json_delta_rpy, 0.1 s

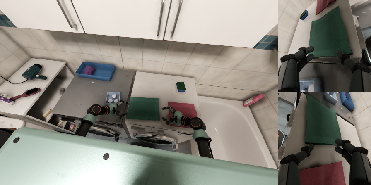R 419 -133 921, 42 67 -61, 82 1 58, 55, tips 0 -37 145, 12 35 147, -12 36 147. L 416 158 921, 44 -66 -61, -82 0 -58, 60, tips 0 41 145, 12 -36 146, -12 -36 146. Base. Head 9 57. Camera 121 11 1640, 53 8 -84, 15 -99 0

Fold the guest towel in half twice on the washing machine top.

{"right": {"position": {"x": 8.0, "y": -1.4, "z": 6.6}, "rotation": {"roll": -0.2, "pitch": 4.0, "yaw": -0.2}}, "left": {"position": {"x": 8.0, "y": 1.4, "z": 6.3}, "rotation": {"roll": 0.4, "pitch": 3.8, "yaw": 0.2}, "grip": 0.45}}
